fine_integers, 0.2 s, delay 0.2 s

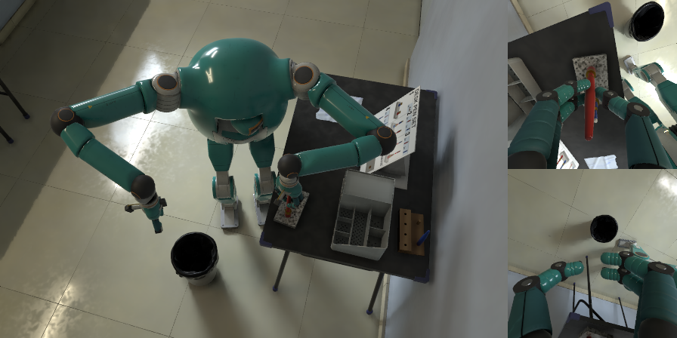R 425 -303 845, 0 -1 -100, -99 -13 0, 21, tips 0 -20 129, 12 19 130, -12 18 130. L 405 142 864, -3 3 -100, -64 -77 -1, 5, tips 0 11 145, 12 -11 146, -12 -11 146. Base. Camera 1070 -5 2178, -52 3 -85, 9 100 -2
42483,-30297,84532,23545,-20726,34,2141,0,-2006,12909,1151,1853,13030,-1152,1838,13003,40455,14156,86353,-29386,10564,554,499,0,1127,14491,1151,-1088,14632,-1152,-1075,14621,0,0,0

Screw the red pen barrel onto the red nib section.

42474,-30305,84561,23548,-20729,36,2137,0,-2000,12911,1151,1860,13022,-1152,1845,12995,40338,14507,86258,-21106,22812,335,0,0,518,14211,1152,-635,14430,-1152,-715,14416,0,-5,0
